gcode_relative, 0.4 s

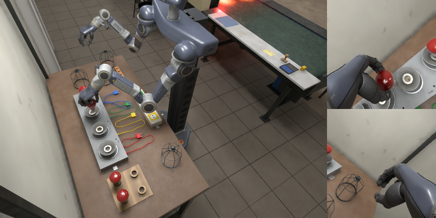R 452 -429 278, 34 5 -94, 93 14 34, 20, tips 15 29 124, 24 65 126, 7 64 125, -10 40 66, -21 39 59. L 568 44 215, 0 0 -100, -99 12 0, 51, tips 15 -13 124, 24 -79 125, 7 -80 125, -10 -43 56, -22 -42 51. Base. Camera 610 877 1117, -34 -52 -78, -88 48 6

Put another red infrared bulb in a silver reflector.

T1 G91 G1 X0.1 Y-0.4 Z-0.2 A0.0 B0.0 C0.0 S20.8
T2 G91 G1 X6.7 Y-38.6 Z-37.6 A-0.3 B0.2 C1.0 S36.2
